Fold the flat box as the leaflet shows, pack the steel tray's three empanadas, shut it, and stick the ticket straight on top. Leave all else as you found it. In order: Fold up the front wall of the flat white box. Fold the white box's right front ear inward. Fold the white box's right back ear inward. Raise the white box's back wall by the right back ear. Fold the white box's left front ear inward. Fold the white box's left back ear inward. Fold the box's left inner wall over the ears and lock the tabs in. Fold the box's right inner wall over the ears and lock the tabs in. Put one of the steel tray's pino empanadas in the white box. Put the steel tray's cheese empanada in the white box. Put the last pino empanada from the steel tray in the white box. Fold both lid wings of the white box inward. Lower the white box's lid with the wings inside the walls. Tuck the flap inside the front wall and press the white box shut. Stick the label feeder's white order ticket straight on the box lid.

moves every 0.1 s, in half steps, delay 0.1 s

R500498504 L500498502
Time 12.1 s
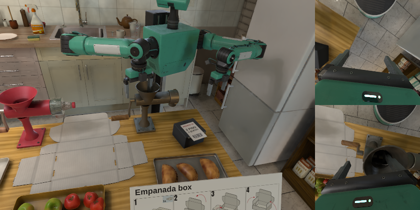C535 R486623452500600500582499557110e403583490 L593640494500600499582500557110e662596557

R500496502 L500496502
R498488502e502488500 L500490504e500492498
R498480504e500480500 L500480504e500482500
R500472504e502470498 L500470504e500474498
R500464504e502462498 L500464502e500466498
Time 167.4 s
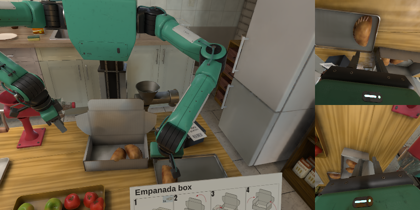C535 R415636400525595518442500581030e326540423 L515652378497593537400500492044e559568436

L500498502500500500497
hold
L500498502500500500497
hold
L498498502500500500497
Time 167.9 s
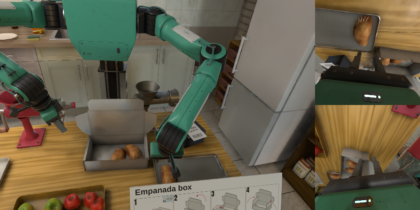C535 R415636400525595518442500581030e326540423 L515652378497593537400499492038e559568436

hold
L500498502500500500497
hold
L500498502498500500497
hold
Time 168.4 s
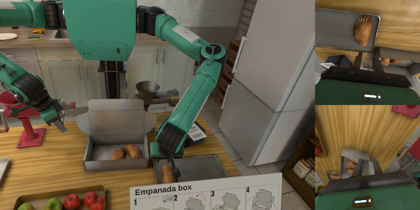C535 R415636400525595518442500581030e326540423 L515652378496593537400499492029e559568435

L498498502500500500497
L502500502498500498526
L508506497490500499500
L518512494482502500539
L523520492476502498500
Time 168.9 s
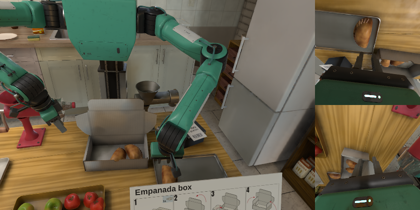C535 R415636400525595518442500581030e326540423 L516653377497595532400499492026e560568436

L527522489474502497540
L527522487472502497540
L521518490476502498523
L515514492482502500500
L510508497490502499500
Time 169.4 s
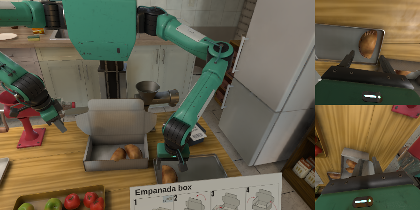C535 R415636400525595518442500581030e326540423 L523659374499599510400500494079e567568442

hold
L500498500498500500500
hold
hold
L501504506508500499497
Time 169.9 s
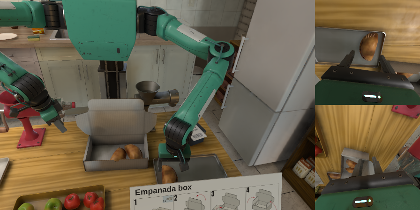C535 R415636400525595518442500581030e326540423 L524660373499600507400500495079e569569444

L501510508516500500494
L501516508526502501500
L499518508532502503497
L499518508530502503500
L499516508526502501500
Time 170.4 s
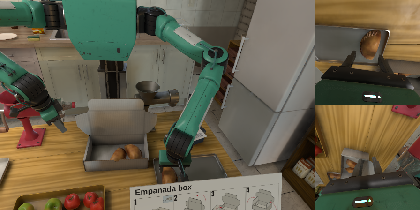C535 R415636400525595518442500581030e326540423 L524664375498596527400499496070e562572439

L501518508516502500500
L501522506
L500516504
L500504502500500500500
hold
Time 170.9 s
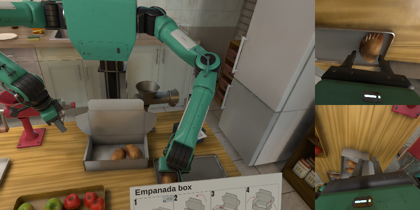C535 R415636400525595518442500581030e326540423 L524669376498593537400499497070e555577435

hold
L498500502
L498502502
L498506502
L498508502
L498510502
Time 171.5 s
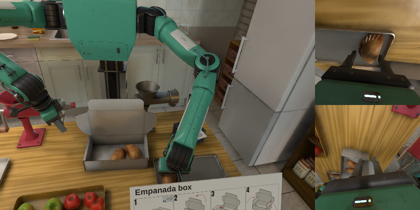C535 R415636400525595518442500581030e326540423 L524670375498593537400499496070e555578435

L500510502
L500508502
L500508502
L500508504
L500498502
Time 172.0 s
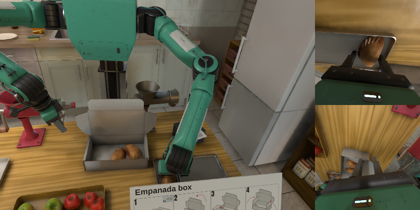C535 R415636400525595518442500581030e326540423 L524673375498593537400499496069e554580435

hold
hold
hold
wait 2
L498498504
L499502506
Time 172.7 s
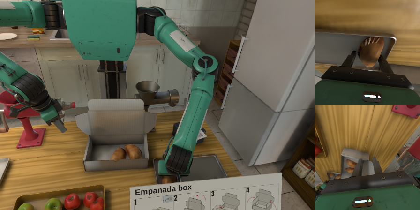C535 R415636400525595518442500581030e326540423 L524673375498593537400499497069e554580435

L499508506
hold
hold
hold
L501504506500500502494
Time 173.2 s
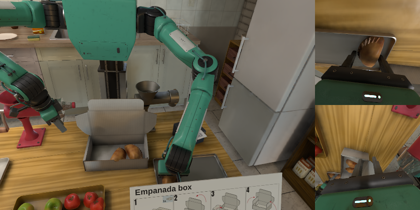C535 R415636400525595518442501581030e326540423 L524673375498593536400499497070e553580435

L501502506
hold
L498502504502500500497
hold
hold
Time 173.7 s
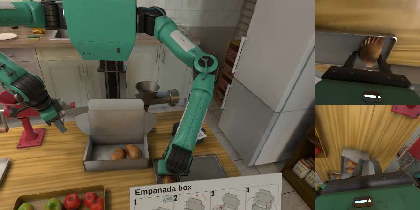C535 R415636400525595518442500581030e326540423 L524673375498593537400499497062e554580435

hold
hold
L500502504500500500497
L500502504500500500509
L500502504500500502497
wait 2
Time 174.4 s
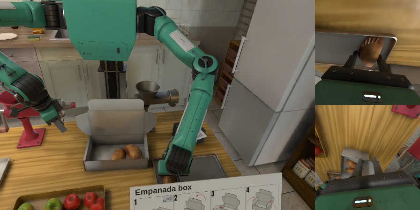C535 R415636400525595518442500581030e326540423 L524673375498593537400499497061e553580435

L498502504
hold
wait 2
L499496506
L499488506
L499482506
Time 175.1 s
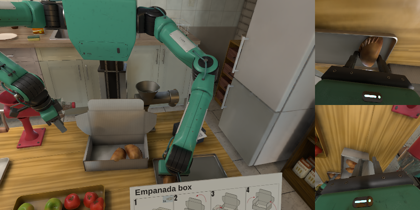C535 R415636400525595518442500581030e326540423 L524672376498593537400499497058e554580435

L499474506
L499456506
L498436504
L492424505
L482424506500498500500
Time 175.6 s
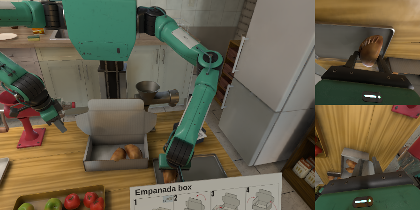C535 R415636400525595518442500581030e326540423 L524664377498593537400499497058e558575436

L463446514500496498500
L440472522500494498500
L416488529502494500500
L401494532502492500500
L395498535500492500500
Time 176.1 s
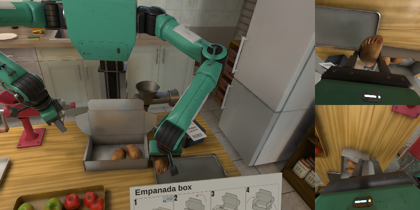C535 R415636400525595518442500581030e326540423 L512652381497593537400499493058e559569436

L395496535500494500500e463502476
L397496535500494500500
L397496535
L397498537500496500500
L397498535500496500500
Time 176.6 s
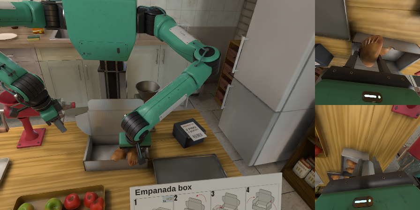C535 R415636400525595518442500581030e326540423 L484652390495593537401500487058e551570431

L397496535500496500500
L399496534500496502500
L409498531500496502500
L424502528500496500500
L454510525
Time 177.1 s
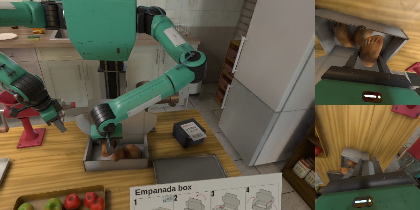C535 R415636400525595518442500581030e326540423 L457652398494593537401500484058e537573425

L480516520
L497512512
L501502506
hold
hold
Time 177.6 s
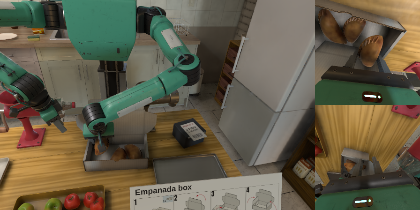C535 R415636400525595518442500581030e326540423 L451655402494593537402500483058e533575423

L500512502500502500500
L498528502500506500500
L498542504
L500546504
L502546504
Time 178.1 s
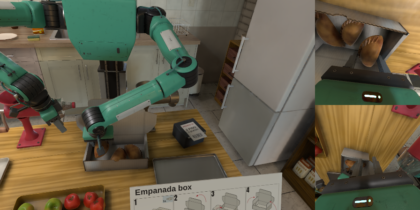C535 R415636400525595518442500581030e326540423 L450660402495593537401500485059e531578423

L502542502
L500534502
L500524502
L500518502
L500514504
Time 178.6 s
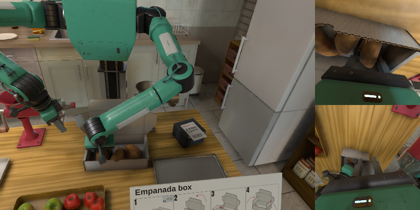C535 R415636400525595518442500581030e326540423 L451671402495593537401500485059e529584424

L500508504
hold
hold
L500498502500500500500
hold
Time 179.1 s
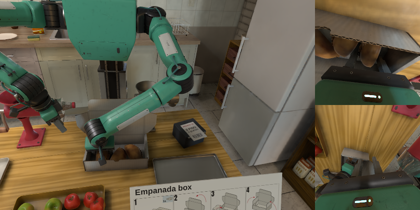C535 R415636400525595518442501581030e326540423 L450672402494593537401500485058e529585425

hold
hold
hold
L502496502500500500510
hold
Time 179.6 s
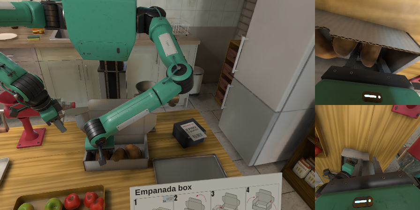C535 R415636400525595518442500581030e326540423 L450672402494593537401500485059e529585425

hold
hold
L500494502
L500478504
L502456504
L502436498
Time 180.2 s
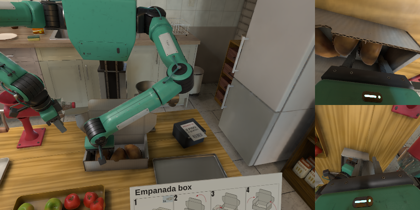C535 R415636400525595518442500581030e326540423 L450670402494593537401500485068e529584424

L503424490
L508418475
L515424468500496500500
L532446481500490500500
L556466498500482498500
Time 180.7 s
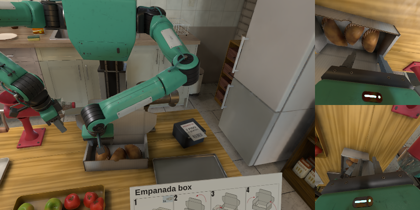C535 R415636400525595518442500581030e326540423 L452651397494593537401500484068e533574423

L582478512498474498500
L598482516496466498500
L606484519498464498500
L606484519498464498500
L604484520498464498500
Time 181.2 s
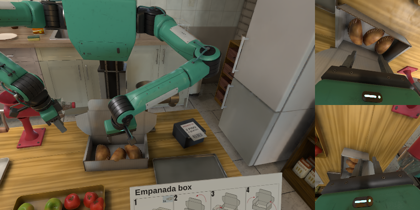C535 R415636400525595518442500581030e326540423 L473645399486594532408500460068e555569433

L604484520498462498500e586480572
L606482517498462498500e578476573
L606482517498464498500
L603484520498464498500
R500496504500502500503 L592482519498464498497
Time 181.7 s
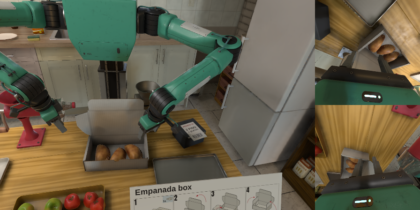C535 R415636400525595518442500581030e326541423 L502641403478595524427500431068e578563453

R503494510498508502500 L573482523498462496500
R506490516498516502500 L547482527497462494497
R510484521496526504500e500486502 L519480530497462494500
R513480527497532506500e498488502 L495480533497462494497
R515478529497536506500e506484499 L483480534497464494500
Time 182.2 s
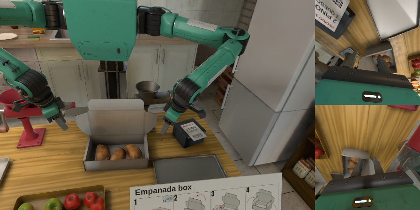C535 R417634402525596514451500587033e326538424 L519637409474596513455500411062e591560472

R515480529497536506503e512472499 L481480534499464494497
R515480529495534507500 L481480534499462494500
R515480527497532506500 L479480534497462494497
R512484523496526504500 L479480534497462494500
R506490516498518502500 L481480534497464494497
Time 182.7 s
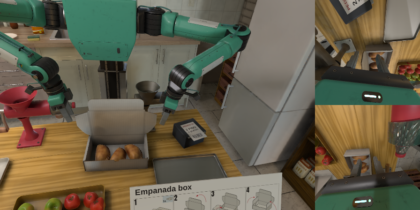C535 R421629409522598503481502598036e330531423 L514632418476597502488499401053e594558479

R501494508 L485484526498472496500
R498498504 L490488519500480498497
R498500502500500500500
L496498504500498500497
hold
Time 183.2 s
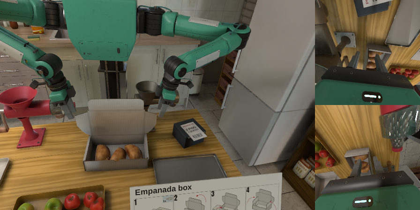C535 R422628411521598500489502599036e331529423 L511629423479598496511498401047e595558483

L498498502500500500497
hold
R500502504500498500494 L496498500500502500494
R513512505500492500500 L492502497500508498500
R526522503498488500500 L485510493500514498494
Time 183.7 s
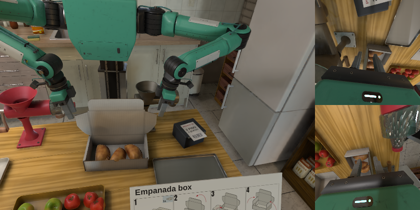C535 R422628411521598500488502599036e331529423 L511629423479598496511498401035e595558482

R532526503498488500500e542514476 L475518490500518500500e486500459
R528524503500492500500e538510480 L469522489498522500494
R517514504500496500494e521508488 L469520493498520500500
L476516498500512500494
R498496504500500498494 L484506502500506500500
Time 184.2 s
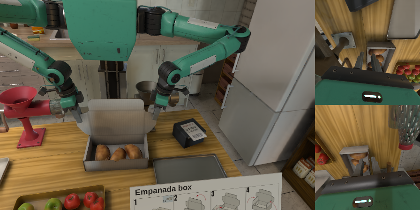C535 R429634412520598502480502598024e340532418 L505634420479598499494497400023e591559473

hold
R498498502500500500500
R498500500498500500494 L500498502500500500494
hold
R498498502500500500496 L498498502500500498497
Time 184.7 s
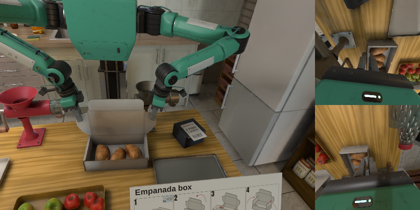C535 R429634412521598501480503598012e339532418 L504635420479598499492498400011e590559472

L498498502
R498498502500500500497 L498498502500500500497
hold
R498498500500498500500 L498498502500502500500
R500498498500490500500 L498498498500510500500
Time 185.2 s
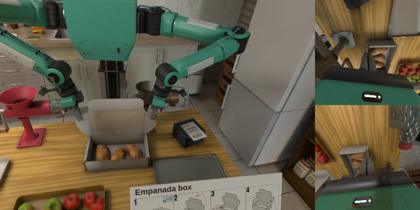C535 R429634412521598502480502598002e339532418 L504635420480598499492498400002e590559471

R502500496500482500497 L497498494500520500497
R503500492502472500500 L497498490502530500500
R505500489502464500500 L495500488502536502500
R505500487502462500504 L495500486502538502504
R505500487500462500500 L493500487502538500500
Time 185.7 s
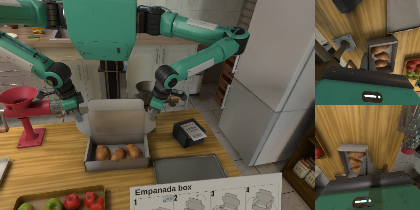C535 R430634410519598508461500592002e339535418 L503635418480598505472499404002e588559468

R507500489500462500500e513510493 L493500489502538500500
R507500489500462500500 L491500489502538502500e481494468
R509500489500462500500 L491500489502538502500e478492466
R509500491500462500500 L491498489500538502500e479502470
R509500491500462500500 L489500489500538502500e479504470
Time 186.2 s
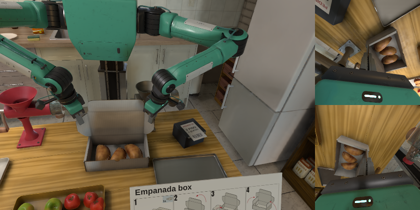C535 R432634407515597517432498574002e342539416 L502635415483597515440501420002e584558461

R511500491500462500500 L489500491502538502500e477504468
R511500493500462500500 L487500491502538502500e477502468
R511500493500464498500 L487500491502538502500
R514500495500464498500 L487500491502538502500
R514500495500462498500 L487500493502538502500
